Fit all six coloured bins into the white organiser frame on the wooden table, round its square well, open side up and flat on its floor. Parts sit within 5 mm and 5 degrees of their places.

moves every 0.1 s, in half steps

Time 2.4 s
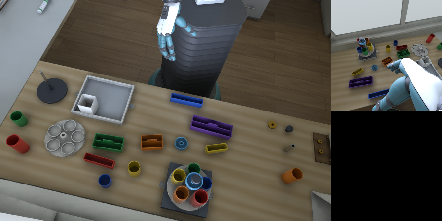C563 R527659391557579480437528427096t515488623i521606624m504606625r487607622l472604602e453599465

R504498499
hold
Ri501500500r500489501l500498501
R506496500i502500500m501500500r500458494l502476507
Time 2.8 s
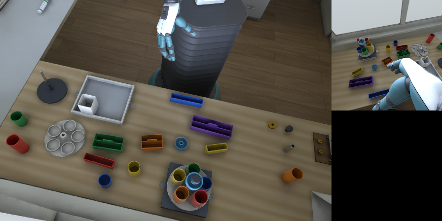C563 R527660391558579480437528427096t515488623i522605624m504606625r487599622l472602604e453600465

Ri502500500m502500500r502437467l506446496
Rm502500500r503451448l507440468
Rl505463455
Rl501490466
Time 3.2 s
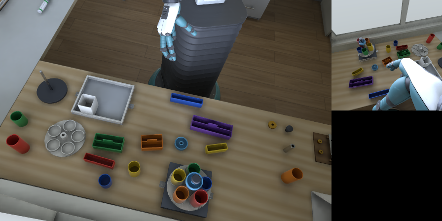C563 R527660391558579480437528427096t515488623i523606624m506606625r490540572l479538570e453599465

Rl500500486
Rr500500495l500501494
hold
R509496498501502496500r500500498
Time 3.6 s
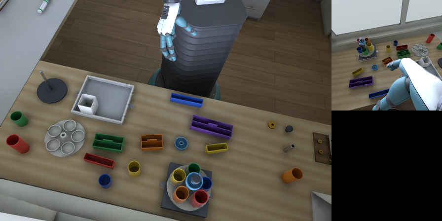C563 R527659391558579480437528427096t515488623i523606624m506606625r490540567l479539560e453599465

R515496498503504488500r500500499
R520494495503508482500
R526492495505510474500
R531488492507514467500
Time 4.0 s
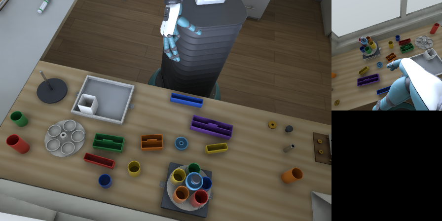C563 R532658390568570479438540433096t515488623i523606624m506606625r490540566l479539560e453601464

R536486489511516457500
R539482486513520452500
R542478482517524444500
R541472478518528439500
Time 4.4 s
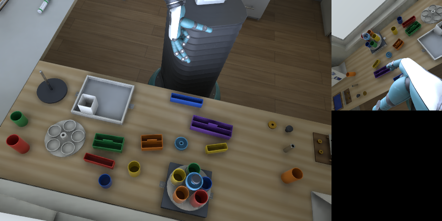C563 R540654387586543473449569448096t515488623i523606624m506606625r490540566l479539560e451607461

R538466475522530431500
R531460469528532427500
R522458462534536420500
R512456454537540415500
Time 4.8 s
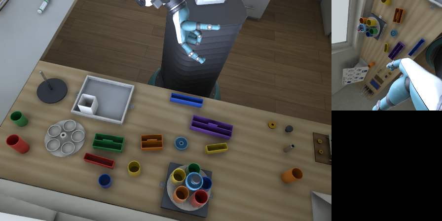C563 R545644379589501454487596477096t515488623i523606624m506606625r490540566l479539560e448619458

R501456449542540412500
R488458443545540407500
R474464435550542404500
R457474429556544399500
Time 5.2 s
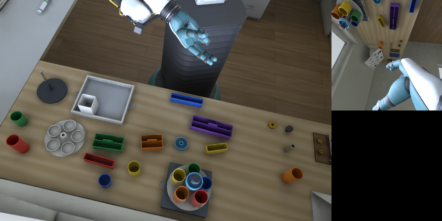C563 R539635365558471424551586506096t515488623i523606624m506606625r490540566l479539560e446634455

R441488426559544396500
R429504425560544392500
R416522426563542388500
R407542428563542388500
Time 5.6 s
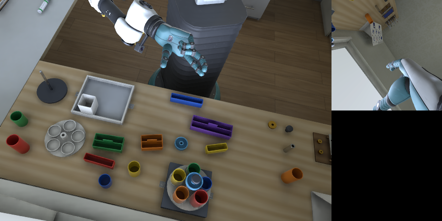C563 R520638348509487401598517507096t515488623i523606624m506606625r490540566l479539560e447651455

R400564434561544386500
R395586443560546383500
R396606454558546383500
R400622465557548381500
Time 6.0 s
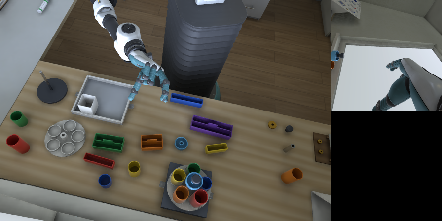C563 R496661336486537408574442466096t515488623i523606624m506606625r490540566l479539560e451669458

R419618478550544381500
R456588486538534388500
R499546489526522403500
R526524488520512416500
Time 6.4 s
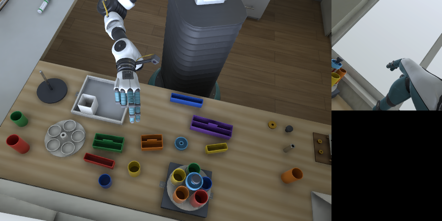C563 R490679334510564424507423436096t515488623i523606624m506606625r490540566l479539560e460685460

R535524486522510425500
R535540484526512432500
R538552483529510446500
R545558485533506455500
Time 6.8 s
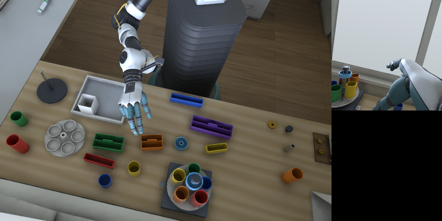C563 R498690330536568436469444423096t515488623i523606624m506606625r490540566l479539560e473697455

R558556491533502461500
R565554499533500467500
R561550504533498476500
R553546510532498482500
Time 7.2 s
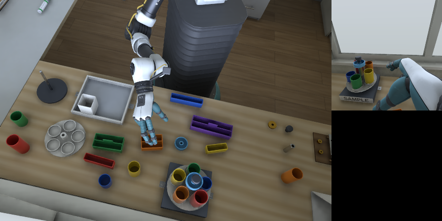C563 R512702331552572454460473412096t515488623i523606624m506606625r490540566l479539560e486705449

R546538514526496486500
R540532515523496490500
R536528514522496494500
R532522513518496494500
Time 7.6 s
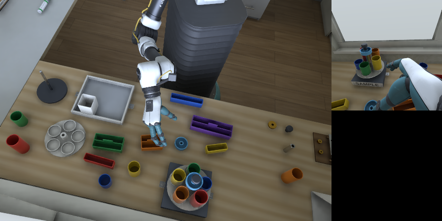C563 R520710334559575469461492408096t515488623i523606624m506606625r490540566l479539560e494708447

R527516513514496495500
R522510512511498497500
R514504508509498498500
R509502504
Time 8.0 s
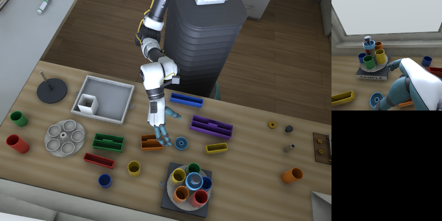C563 R524713336561575475463500407096t515488623i523606624m506606625r490540566l479539560e497709446

hold
hold
R501496502500500500500
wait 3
R501494502
R503492505
hold
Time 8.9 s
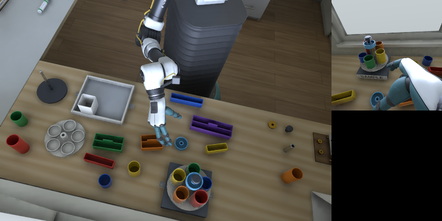C563 R525712336561575476463500407096t515488623i523606624m506606625r490540566l479539560e498709446

hold
hold
B500499499
B501492497
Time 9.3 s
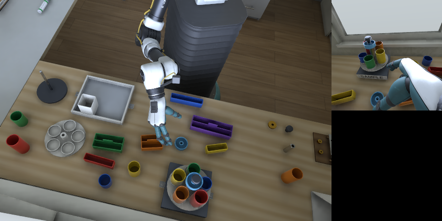C563 R524712336561576475463500407096t515488623i523606624m506606625r490540566l479539560e497709446

B503482492
B504470487
B505460482
B506453479
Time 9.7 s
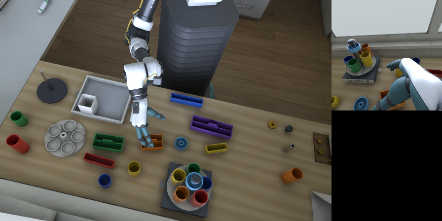C563 R504712334560576473459500409096t515488623i523606624m506606625r490540566l479539560e484708444

R498496501 B507448477
B507447476
B506448476
B505453479
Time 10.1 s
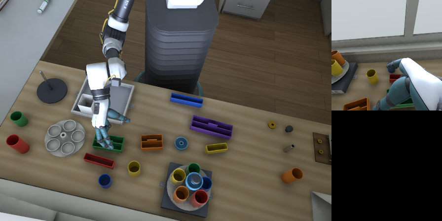C563 R471713331558575469452500412096t515488623i523606624m506606625r490540566l479539560e460709443

B505459482
B504468486
B503479490
B501491495
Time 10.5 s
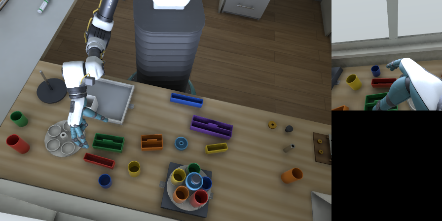C563 R453712331557575467449500414096t515488623i523606624m506606625r490540566l479539560e444709443

hold
hold
hold
hold
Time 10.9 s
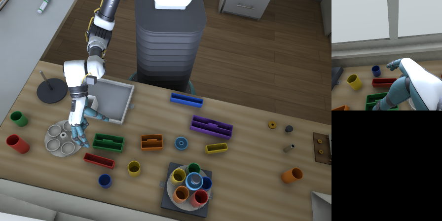C563 R454712331556576466449500414096t515488623i523606624m506606625r490540566l479539560e444709443

hold
hold
hold
hold
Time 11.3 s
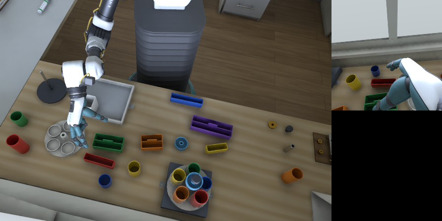C563 R453712331556575467449500414096t515488623i523606624m506606625r490540566l479539560e443709443

R502496499499498502500t500509501i500488501m500491500
R502500494501498502500t500512501i500485501m500488500
R501502488503494505500t500514501i500487500m500488500
R503506480506492510500t500512500i501489500m500488500
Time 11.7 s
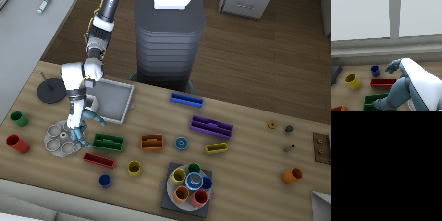C563 R453713329555578470452500412075t515502624i523590625m506593625r490540566l479539560e444708441

R505508474507488512500t500512500i501488500m500488500
R506512470507486514500t500512500i500488500m500488500
R504514468506486516500t500511500i500495500m500488500
R505516466506486516500t500504500i500495500m500495500
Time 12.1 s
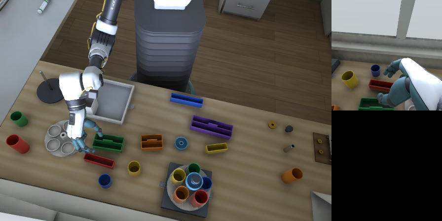C563 R454717322549584479461500408047t515516624i524578625m506578625r490540566l479539560e450705432

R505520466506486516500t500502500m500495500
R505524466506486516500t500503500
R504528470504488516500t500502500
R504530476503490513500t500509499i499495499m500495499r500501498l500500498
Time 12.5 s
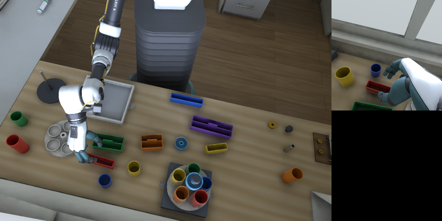C563 R454724316541590487470500405041t515518624i524574625m506575625r490540566l479539560e455701423

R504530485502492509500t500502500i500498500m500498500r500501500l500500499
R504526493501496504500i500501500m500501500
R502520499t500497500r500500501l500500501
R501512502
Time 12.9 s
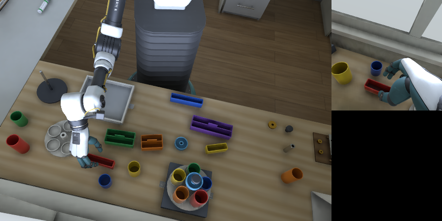C563 R454729314539591489473500404039t515520624i524574625m506574625r490541566l478539559e458700420

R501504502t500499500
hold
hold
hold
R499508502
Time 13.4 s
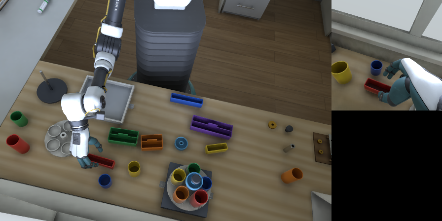C563 R454730314539591489473500404040t515519624i524574625m506575625r490540566l478539560e458700421

R499522502
R499532502
R501530502
R501524502
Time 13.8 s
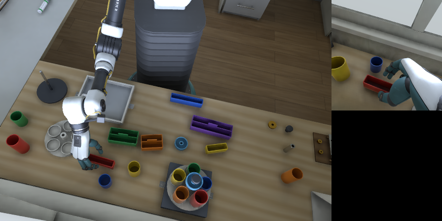C563 R454737314539591489473500404040t515519624i524574625m506575625r490540566l478539560e458701421

R501518502t500505500i500495500m500495500
R502510501
R503506503t500505500i500495500m500495500
Rt500504500i500495500m500495500
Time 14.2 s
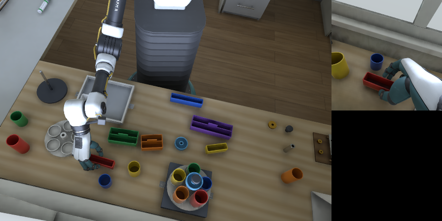C563 R454740314539591489473500404031t515524624i524569625m506570625r490540566l478539560e459701421

Rt500504500i500496500m500495500
Rt500504500i500495500m500495500
Rt500503499i500499499m500499499
R502494501t501511497i499496499m500496498r500500498l501500498
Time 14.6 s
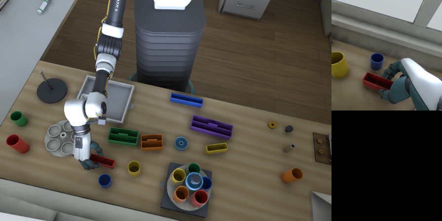C563 R454740314539591489473500404026t515525625i524566625m506566626r490540566l478539560e459701422

R502482501t502520494i499492497m500492496r500500497
R501464502t502521493i499490497m500490496l501501497
R501442502t501520494i499489497r500500497
R501426502r500500497l501500498
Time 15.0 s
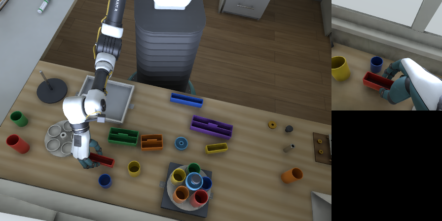C563 R454734314539591489473500404024t515527624i524566625m507566625r490540563l479540556e458701421

R502414501r500500497l500500498
R501414502t502520494r500500497l500500498
R501432502
R499452502r500501497l500501498
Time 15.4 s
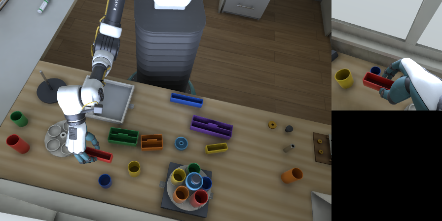C563 R454718314539591489473500404024t515527624i524566625m507566625r490540559l479540554e457698419

R501476502
R501490502
Rr499501498l500501498
hold
B499500499
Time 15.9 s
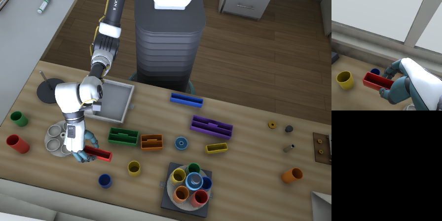C563 R454715314539591489473500404024t515527624i524566625m507566625r490542556l478541551e456697418

B494504490
B486511473
B477519456
B470525444
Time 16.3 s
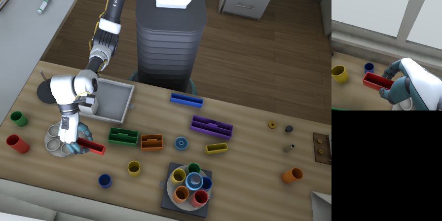C563 R445716324538591486466500406024t515527624i524566625m507566625r490542556l478542551e456697429

B466527438
B468525441
B474521451
B482514467
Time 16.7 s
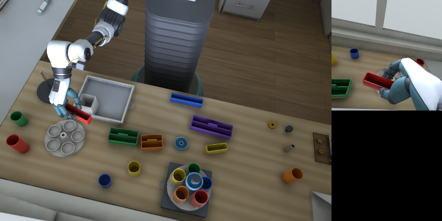C563 R431714355535591479450499413024t515527624i524566625m507566625r490542556l478542551e458697454

Rt503520494r500501500 B492507484
R498502493
hold
hold
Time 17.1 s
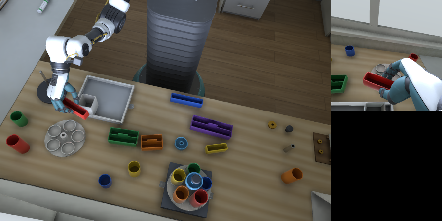C563 R428715358535591479448500415024t515527624i524566625m507566625r490543556l478542551e458697458

hold
hold
hold
hold
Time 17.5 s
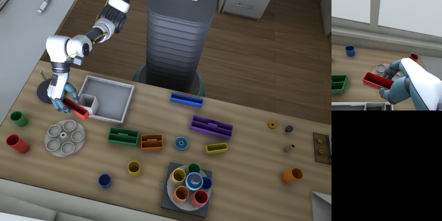C563 R429715358535591479448500415024t515527624i524566625m507566625r490543556l478542551e459697458

hold
hold
hold
R508496517500498500500
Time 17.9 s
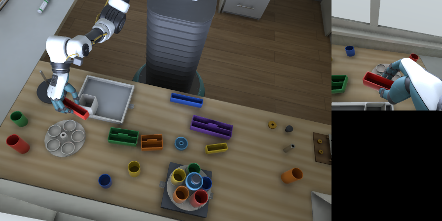C563 R428715358535591479448500415024t515527624i524566625m507566625r490543556l478542551e459697458

R512496532500494500500
R520496557500488500500
R527496579500484500500
R531498593500482500500
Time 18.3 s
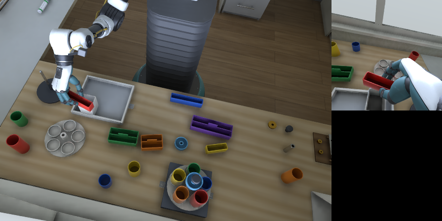C563 R432715369536591481454500411024t516527624i524566625m507566625r490543556l478542551e455703468

R532498597500480500500
R534500598501480498500
R533506594501480498500
R534522592501480498500
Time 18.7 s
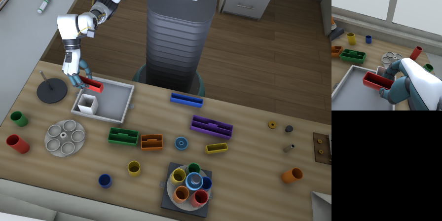C563 R438716390538591486467499406024t516527624i524566625m507566625r490543556l478542551e445705491

R532540583501482498500
R524556564501486498500
R515562543500490500500
R509550521
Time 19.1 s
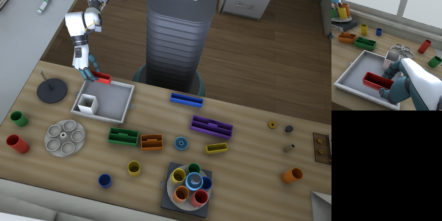C563 R443727404540591490477500403024t516527624i524566625m507566625r490543556l478542551e440703510

R505532505
R502516501
hold
hold
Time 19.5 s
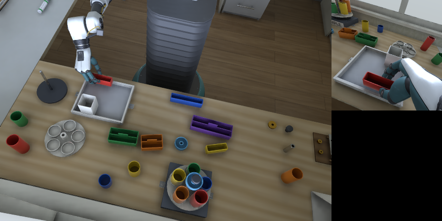C563 R443732405540591491478500403024t516527624i524566625m507566625r490543556l478542551e442704512

hold
R502500499501498498500
R501506498499498498500
R502512499
R502518501
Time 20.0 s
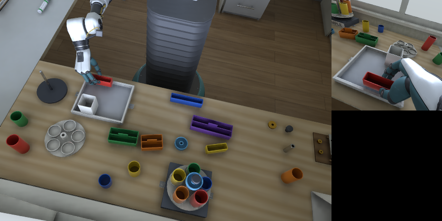C563 R443734405541591490479499402024t516527624i524566625m507566625r490543556l478542551e443705511

R501518504
R498518506
R498514506
R499510504
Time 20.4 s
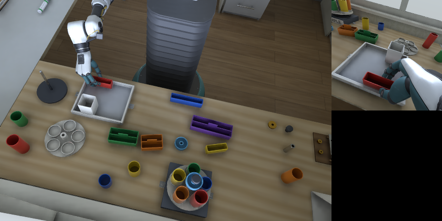C563 R443738405541591490478499402024t516527624i524566625m507566625r490543556l478542551e444705512

hold
R502500501
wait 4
R502498501
R502500501
hold
hold
Rt501510498i499495499m499495499
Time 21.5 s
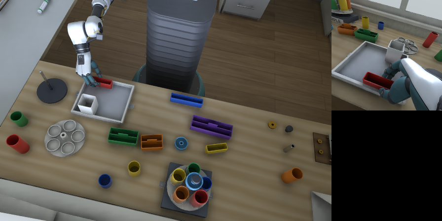C563 R443739406541591490479499402025t516526624i524566625m506566625r490543556l478542551e444706513

Rt500499500i500499500m500499500
Rt500498500i500502500m500502500
Rt500496500i500504500m500504500
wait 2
Ri500501500m500501500r500499502l500499501
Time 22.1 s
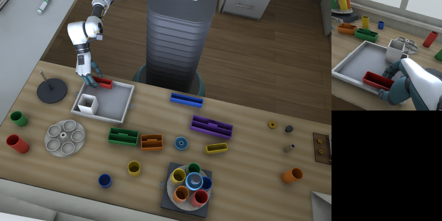C563 R443740406541591490478499402032t516523624i524570625m506570625r490543556l478542551e444706513

Ri500501500m500501500r500499504l500499504
R502490501i500501500m500501500r500499503l500499503
R502482501t499499500m500501500r500499506l501499505
R500470500l500500503
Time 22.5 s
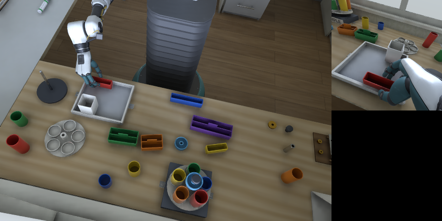C563 R443738406541591490478499402034t516522624i524571625m506571625r490541561l478540555e444705513

R498456501499502498500r500499505l500500503
R486450505498506493500t500510500i499495500m500490500l501499503
R473454509497512487500r500500502
R468464510497514487500t500504500i500495500m500495500
